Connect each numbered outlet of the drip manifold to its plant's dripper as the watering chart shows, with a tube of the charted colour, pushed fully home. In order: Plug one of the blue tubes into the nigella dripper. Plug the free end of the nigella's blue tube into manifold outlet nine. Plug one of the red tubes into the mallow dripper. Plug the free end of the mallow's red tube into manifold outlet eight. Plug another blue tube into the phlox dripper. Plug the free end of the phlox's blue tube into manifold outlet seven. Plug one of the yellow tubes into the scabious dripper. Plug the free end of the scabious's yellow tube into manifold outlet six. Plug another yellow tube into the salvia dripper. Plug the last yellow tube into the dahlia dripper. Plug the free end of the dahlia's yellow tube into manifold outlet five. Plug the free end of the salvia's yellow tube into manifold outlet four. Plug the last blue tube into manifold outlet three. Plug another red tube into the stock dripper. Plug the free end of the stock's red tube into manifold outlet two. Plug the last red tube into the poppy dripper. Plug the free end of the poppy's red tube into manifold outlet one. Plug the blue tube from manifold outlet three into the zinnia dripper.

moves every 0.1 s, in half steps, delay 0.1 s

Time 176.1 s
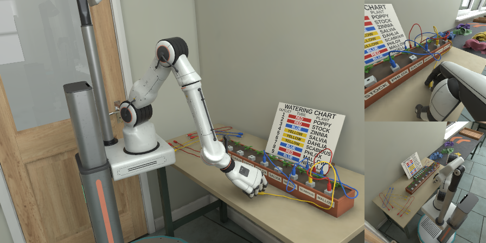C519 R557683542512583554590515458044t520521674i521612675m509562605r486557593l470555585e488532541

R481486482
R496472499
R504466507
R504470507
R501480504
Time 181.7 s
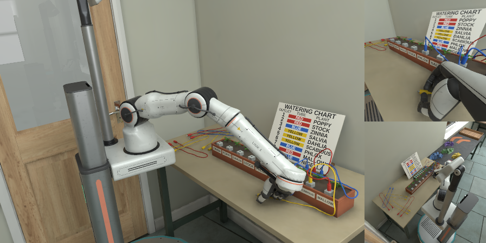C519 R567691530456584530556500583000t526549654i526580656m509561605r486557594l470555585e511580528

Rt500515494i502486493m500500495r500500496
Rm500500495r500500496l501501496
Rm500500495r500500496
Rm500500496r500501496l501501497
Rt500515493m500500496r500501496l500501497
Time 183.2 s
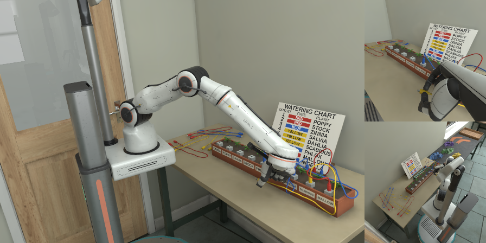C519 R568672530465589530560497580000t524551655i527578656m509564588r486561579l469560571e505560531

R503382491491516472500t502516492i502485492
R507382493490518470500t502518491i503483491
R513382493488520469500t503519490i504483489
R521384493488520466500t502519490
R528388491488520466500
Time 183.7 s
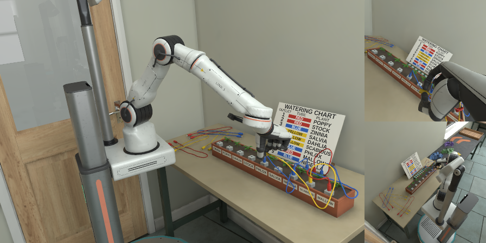C519 R572637527499598522572486568000t524551655i527578657m509564589r485562579l468559572e485530541

R537392491488520466500
R542398494487520468500
R549400495485522466500
R555402498485522463500
R562410505484522462500
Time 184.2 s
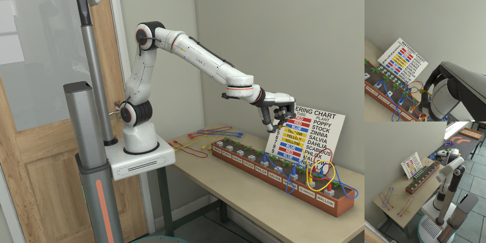C519 R586608523533594506577470556000t524551655i526578657m509564589r485562579l468559572e469516554

R575424514482522464500
R584444528482522466500
R586474541483522469500
R581498551484520473500
R569518553486518480500
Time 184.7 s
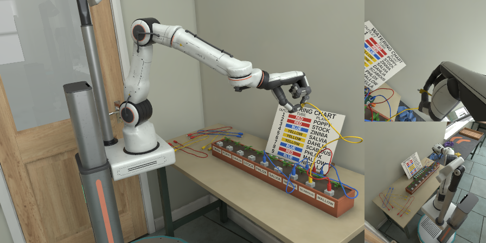C519 R609593528558580482576455546000t524551655i526578657m509564589r485562579l468559572e464513563

R559532554488516486500
R546540550489512492500
R539542549489512495500
R533548549490512496500
R526552548490512499500
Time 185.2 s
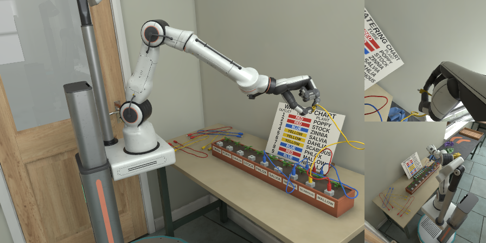C519 R624602540560573466579453540000t524551655i526578657m509564589r485562579l468559572e473515567

R518554545490512502500
R512556545490512504500
R509560545489512506500
R505562544489512509500
R499566541490514510500
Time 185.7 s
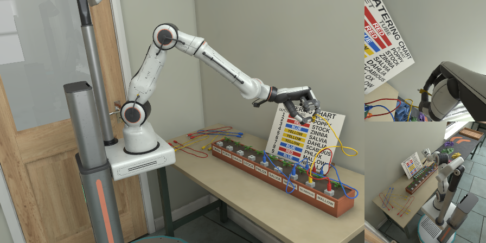C519 R628617551552572454585460534000t524551655i526578657m509564589r485562579l468559572e483520572

R496568541489516512500
R494574541489516514500
R492578540488518516500
R489586540488520519500
R489596537488520521500
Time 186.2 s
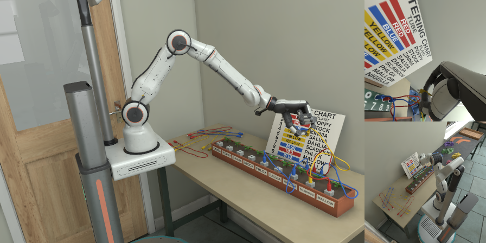C519 R626637561534573441594475523000t524551655i526578657m509564589r485562579l468559572e494527581

R489608534486522523500
R491604527486520520500
R492592520488518519500
R493576513490514516500
R496556507495508511500
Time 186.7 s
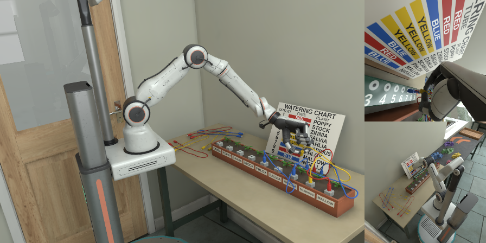C519 R623662567509571430600494507000t524551655i526578657m509564589r485562579l468559572e510545592

R497532503497504506500
R499512501
hold
Rt502514493i503485491
Rt501510496i502489494m500501499r500501499l501501500
Rt501508497i502491495r500500499
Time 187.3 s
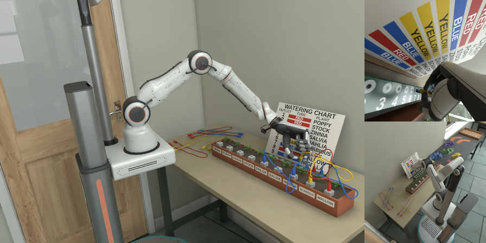C519 R622670569502569428600500503000t524551655i526578657m509564589r485562579l468559572e514552594

Rl501500500
Rm500499501r500499500
hold
hold
hold
hold
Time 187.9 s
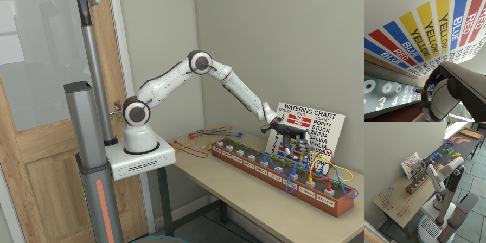C519 R622670568502569428600500503000t524551655i526578657m509564589r486561579l468560571e514552594

R499498499
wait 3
R497508497
R497516494t501507497i501492495l501500501
R497520492
R498518493
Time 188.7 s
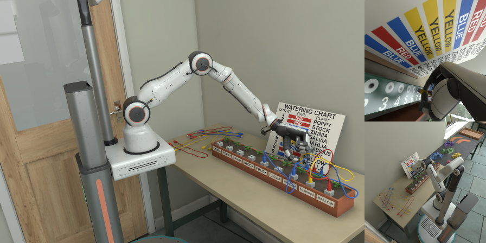C519 R622673568502569428600500503000t524551655i526578657m509564589r486561579l469560572e514553594

R499516496t501506497
R499512499i501493496
R500504497t501506498
R500500497
R500500500
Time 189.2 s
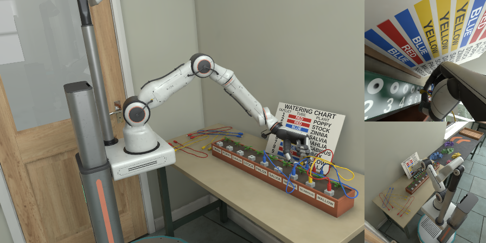C519 R622676567502569428600500503000t523551655i526578657m509564589r486561579l469560572e516556594

R499502504
R496502507t502507497i502492495
R494502509t502508497i502491495
R496504510t502510496i502490494
R496504510t503511495i502489493
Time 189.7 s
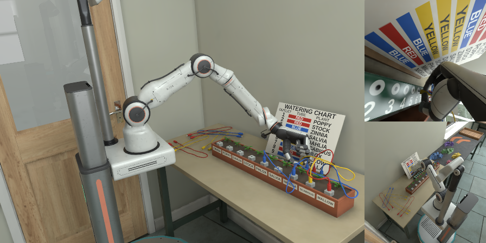C519 R622677568502569428600500503000t523551655i526578657m509564589r486561579l469560572e516556594

Rt503513495i502487492
Rt503514494i503486491
hold
hold
R497502506t504517492i504483489r500500501
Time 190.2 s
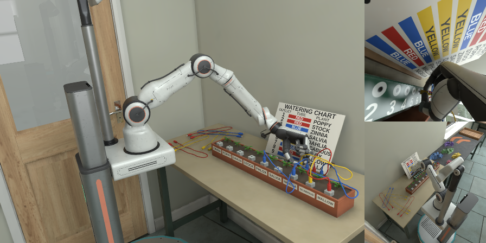C519 R622677569502569428600500503000t523551655i526578657m509564589r486561579l469560572e516556595

R497502509t505525487i505476484m500500501
Rt505527485i506474481
R496504504t505528485i506473481
R496508504t506528484r500500499
R496512504m500500499
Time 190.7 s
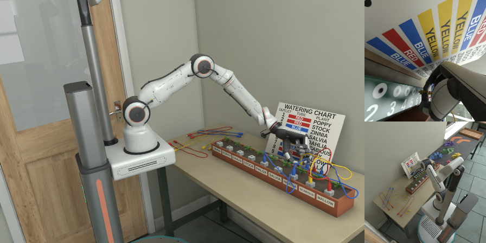C519 R622677569502569428600500503000t523551655i526579657m509564590r486561580l469560572e516556595

R494516506
R493518504
R493516504
R492516503
R493516504t507527485i506472479
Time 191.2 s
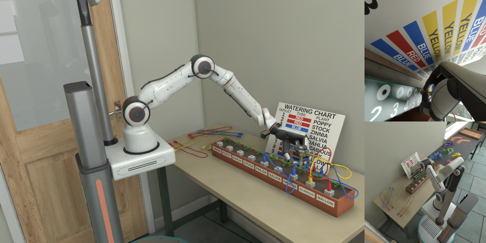C519 R622678570502569428600500503000t522552655i526579658m509564589r486561579l469559572e516557595

R494516503
R496516501
hold
hold
R494514500
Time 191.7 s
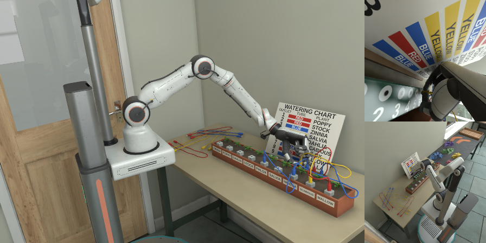C519 R622679570502569428600500503000t521552655i526579658m509564589r486561579l469559572e517558596

R494510500
R494504500
hold
hold
R494506497
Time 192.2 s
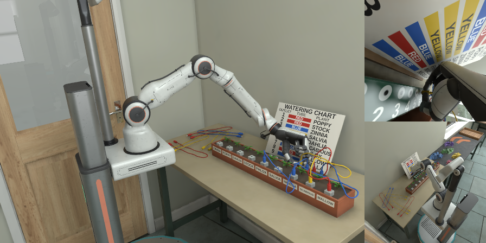C519 R622679570502569428600500503000t521552655i526579658m509564589r486561579l469559572e516557595

R493506493
R493510493t509527486i506472479
R494516494
R493518496
R490520499
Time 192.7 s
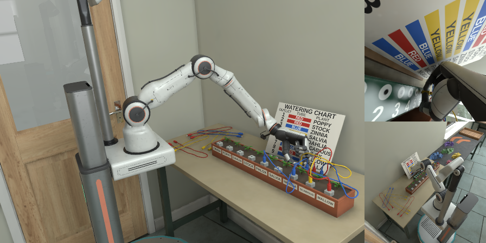C519 R622679570503569428600499503000t522552655i526579658m509564589r486561579l469559572e517557595

R492520500
R492518503
R493516502
hold
R493510499t506528483i506473481
R493506499
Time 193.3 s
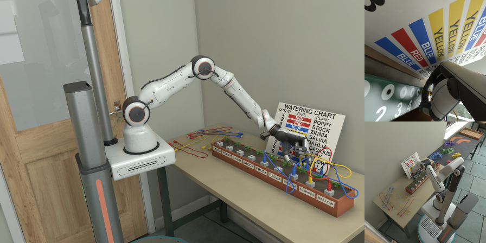C519 R622680570503569428600499503000t523552655i526579658m509564589r486561579l469559572e517558595

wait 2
R494504500t503515493i503485492
R496502499t499500500i500499500
Rt500499500i500501500
Rt500498500i500502500
Rt500497500i499502500
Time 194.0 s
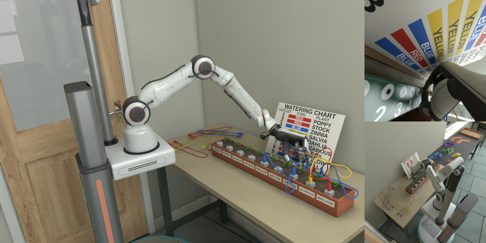C519 R622680570502569428600500503000t523551655i526579658m509564589r486561579l469559572e517558595

Rt500497500i499503500
Rt501496500i499508500m500499506r500498505l501498504
Rt501498499i499508499m500499508l500498504
Ri499507499m500499508r500496506l501497508
R499496501t501500500i499504500m499500509r500498507l500499505
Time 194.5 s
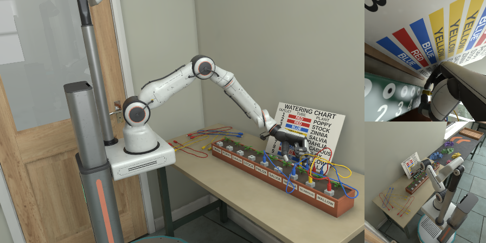C519 R622680570502569428600500503007t523546655i525587657m509563594r486559584l469558575e517558595

R499484510t501494500i499509500m499500508r500499506l501500504
R499472518m500499505r500501505l501500502
R500468523i499506499m500500503r500500503l501500502
R500470523r500500503l500500502
R498472523i500501500l500500502
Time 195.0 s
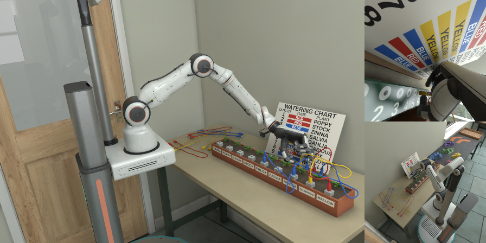C519 R622676572502569428600500503017t524541654i524596656m509562604r486557592l470556582e515555596

R495466523500498500500i500499500
R482438522504488496500i500498501l501499501
R469410520508476491500i500497501
R455398523510468490500i500497500
R447406524511466491500i500497500
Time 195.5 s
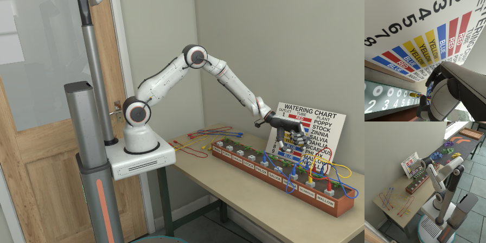C519 R619662579512571431599496512017t524540654i524595657m509562605r486557594l470555584e507542596

R442418528513466493500
R437428531513464493500
R433440535513464496500
R431456537513466498500
R431468539511468500500
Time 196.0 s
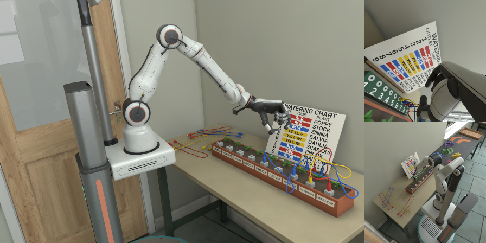C519 R607641588538574445590485542016t524541654i524593657m509562605r486557594l470555584e482520588

R431478539510470501500
R431482542510470501500
R431488542510470504500
R431490542509468506500
R430492544509468508500
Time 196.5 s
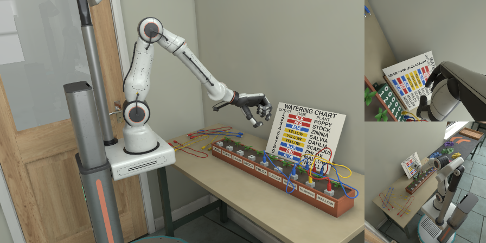C519 R588633602554577467571479567016t524541654i524593657m509562605r486557594l470555584e464512583

R433494544507470510500
R434494545506470511500
R433492546506470514500
R431492548505470515500
R433494549502470516500
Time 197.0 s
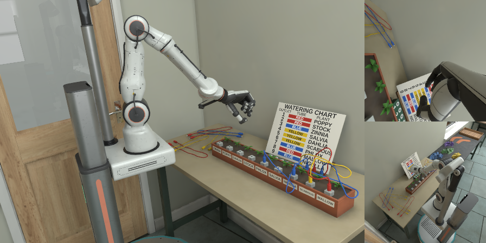C519 R570631616555582486551480584016t524541654i524593657m509562605r486557594l470555584e450509580

R429494554500470517500
R426494554499470518500
R420498554496470521500
R415500557495468523500
R412504557492468526500
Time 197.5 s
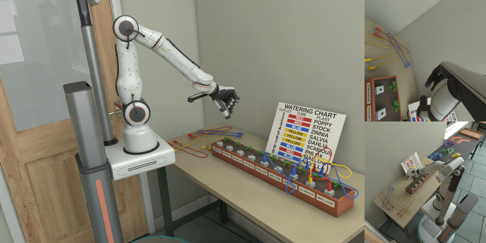C519 R550630632545589499528487595016t524541654i524593657m509562605r486557594l470555584e440508578

R405508558491468527500
R403514560486468529500
R405516558486468529500
R405522558485468530500
R408526558484470529500
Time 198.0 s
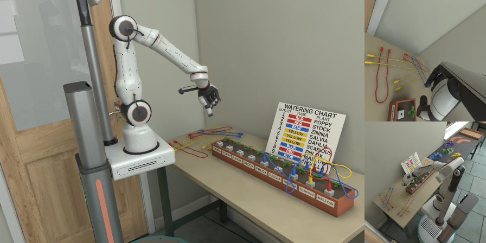C519 R527632647527596499503500600016t524541654i524593657m509562605r486557594l470555584e440508578

R406532560482470530500
R405534558482470530500
R408538555484472529500
R408544555481472529500
R413554555481472529500
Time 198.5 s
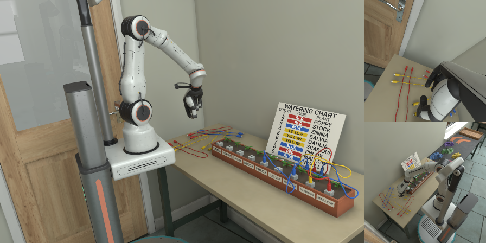C519 R497642664502599484470516594016t524541654i524593657m509562605r486557594l470555584e452510589

R420564551481474529500
R430578544482476527500
R441592535483476526500
R457596525483478523500
R471594516486482520500
